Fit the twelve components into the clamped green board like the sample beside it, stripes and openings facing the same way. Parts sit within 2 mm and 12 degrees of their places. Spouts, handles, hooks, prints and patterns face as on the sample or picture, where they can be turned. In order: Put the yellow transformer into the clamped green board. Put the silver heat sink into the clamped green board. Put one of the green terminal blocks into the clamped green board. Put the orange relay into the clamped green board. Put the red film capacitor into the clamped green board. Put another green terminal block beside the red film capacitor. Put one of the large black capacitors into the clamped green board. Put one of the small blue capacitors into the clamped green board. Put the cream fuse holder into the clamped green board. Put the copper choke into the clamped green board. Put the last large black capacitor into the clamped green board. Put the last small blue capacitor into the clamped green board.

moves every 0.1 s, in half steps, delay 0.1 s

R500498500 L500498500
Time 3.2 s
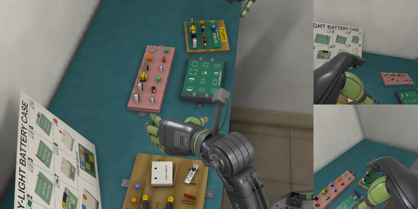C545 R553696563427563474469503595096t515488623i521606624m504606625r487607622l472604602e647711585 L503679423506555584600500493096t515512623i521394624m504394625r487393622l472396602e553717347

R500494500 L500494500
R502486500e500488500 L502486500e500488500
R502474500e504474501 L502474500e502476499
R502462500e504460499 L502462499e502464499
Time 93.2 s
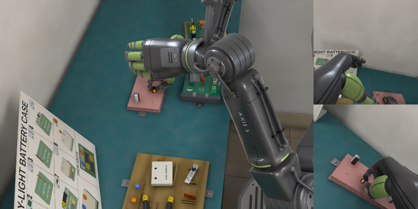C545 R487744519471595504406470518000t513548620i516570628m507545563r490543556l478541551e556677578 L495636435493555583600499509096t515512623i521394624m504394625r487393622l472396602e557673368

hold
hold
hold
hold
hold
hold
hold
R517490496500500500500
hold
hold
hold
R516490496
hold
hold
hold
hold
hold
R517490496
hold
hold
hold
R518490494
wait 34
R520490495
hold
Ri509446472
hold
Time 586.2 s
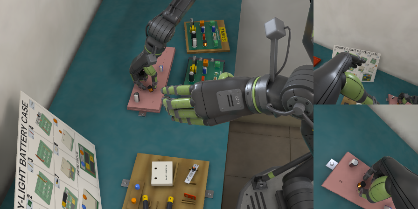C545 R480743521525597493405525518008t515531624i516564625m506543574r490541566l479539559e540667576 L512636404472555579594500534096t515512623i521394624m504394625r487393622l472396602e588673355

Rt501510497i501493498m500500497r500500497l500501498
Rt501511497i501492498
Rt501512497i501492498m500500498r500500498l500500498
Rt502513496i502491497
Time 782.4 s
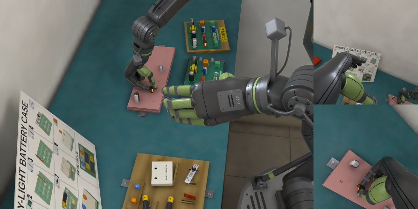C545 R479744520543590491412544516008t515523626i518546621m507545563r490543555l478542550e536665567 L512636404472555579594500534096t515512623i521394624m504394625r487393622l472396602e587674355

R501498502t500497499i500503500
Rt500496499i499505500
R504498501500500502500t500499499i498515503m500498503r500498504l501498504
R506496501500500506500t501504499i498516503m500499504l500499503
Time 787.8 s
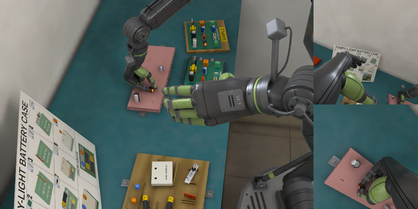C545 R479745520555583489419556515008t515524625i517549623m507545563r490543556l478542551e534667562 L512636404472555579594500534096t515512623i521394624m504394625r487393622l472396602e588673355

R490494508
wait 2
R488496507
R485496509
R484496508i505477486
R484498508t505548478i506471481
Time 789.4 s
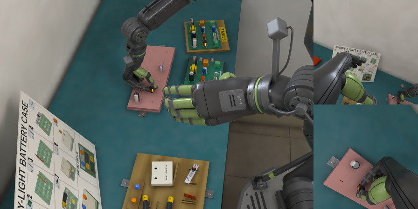C545 R479745520556582489419557515009t515521626i518546622m507545563r490543556l478542551e534668561 L513636404472555579594500534096t515512623i521394624m504394625r487393622l472396602e588673355

hold
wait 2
R479496511
hold
R476498513499502504500t505552477i505476482
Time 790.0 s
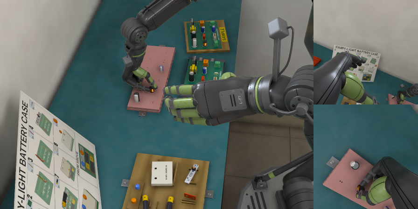C545 R478746521556582489419557515010t515520626i518544621m507545563r490543556l478542551e534669560 L513636404472555579594500534096t515512623i521394624m504394625r487393622l472396602e588673355

R474498512
Ri505478483
Ri505479484
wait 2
R476496513i505480485
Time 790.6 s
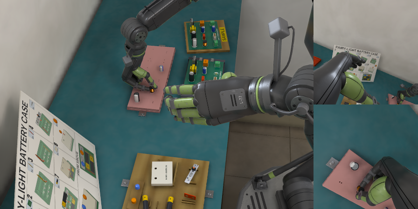C545 R478746521555583489419556515010t515518626i519541620m507545563r490543556l478542551e534669560 L513636404472554579594500534096t515512623i521394624m504394625r487393622l472396602e588673355

hold
R474498512
hold
R474496512
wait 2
R481494512
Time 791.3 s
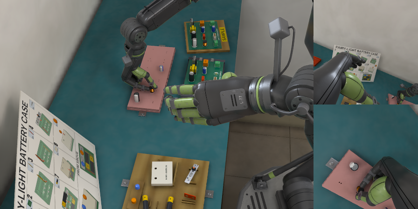C545 R477746521555583489419556515011t515517626i519540619m507545563r490543556l478542551e533669559 L513636404472554579594500534096t515512623i521394624m504394625r487393622l472396602e588673355

R485494509
R490492508
R494492507
R494492507
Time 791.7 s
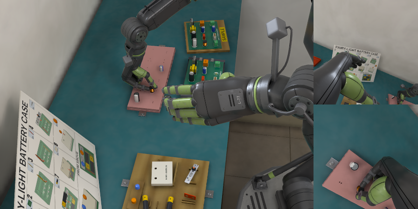C545 R478745521555583489418556515010t515518626i519541619m507545563r490543556l478542551e534669561 L512636404472555579594500534096t515512623i521394624m504394625r487393622l472396602e588673355

R492492506
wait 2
R495492505
hold
R497492503t506552478i505478484
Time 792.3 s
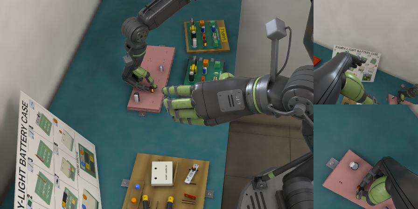C545 R478745521554583489418556515009t515519626i519542620m507545563r490543556l478542551e534668562 L512636404472555579594500534096t515512623i521394624m504394625r487393622l472396602e588673355

R499492504
hold
R499494504
hold
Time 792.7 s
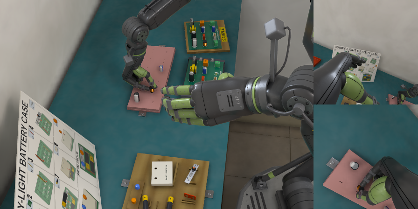C545 R478745521554583489418555515009t515520626i518543620m507545563r490543556l478542551e534668562 L512636404472555579594500534096t515512623i521394624m504394625r487393622l472396602e588673355

hold
R500496502t502528493i502488493
R501498502500500500500t500499500i500499500
Rt500498500i500502500
R501498502500500500500t500496499i499504500
R504496501501500504500t500496498i498515502m500499503r500499502l500499501
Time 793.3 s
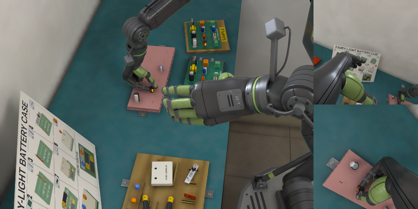C545 R478745521553584489418555516012t515517626i518543621m507545563r490543556l478542551e534668562 L512636404472555579594500534096t515512623i521394624m504394625r487393622l472396602e588673355

R508494502503500513500t501498498i497526504m500500504r500498504l500500503
R512492501504500524500t500503499i497522504m500499504r500499503l500499503e507472529
R516494500507500531500t500506500i498518504m500499507r500499506l501498506
R518496500506500534500t500506500i498517503
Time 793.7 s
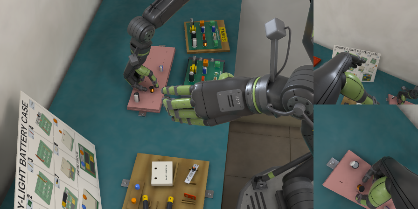C545 R478744520545589490413546517021t515515624i517559622m507544567r490541559l478541554e535664567 L512636404472555579594500534096t515512623i521394624m504394625r487393622l472396602e588673355

R518496500506500534500t500505500i498517503m500500505r500499505l500500503
R515498499504500526500i498516502r500500502l500500502
R510500500502500517500i498513502m499500502r500500502
R506502501502500509500
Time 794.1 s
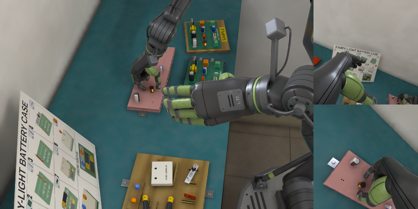C545 R481743520523597494405524518021t515522624i515572625m507543573r490540565l478540558e538659573 L512636404472555579594500534096t515512623i521394624m504394625r487393622l472396602e588674355

Rm500500501l501500501
hold
Ri500504500
Ri500503500
Ri500502500
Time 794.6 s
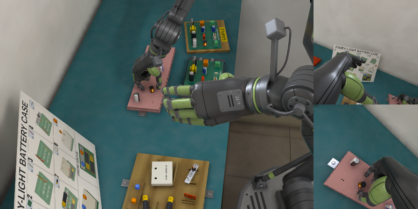C545 R481743520519598495404520518022t515522624i515576626m507543574r490541566l479539560e539659574 L512636404472555579594500534096t515512623i521394624m504394625r487393622l472396602e588674355

Ri500501500
R501502502500500500500i500500501
R500502502i500499500
R497502503i500499500
R497504503500500500500i500499500
R498504501
R500504502i500500501
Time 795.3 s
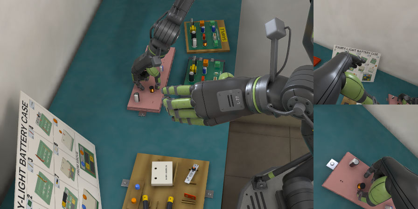C545 R480743520519598495404519518021t515522624i515572625m507543574r490541566l479539560e539659574 L512636404472555579594500534096t515512623i521394624m504394625r487393622l472396602e588674355

hold
R502504500i500502500
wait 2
Ri500504500
hold
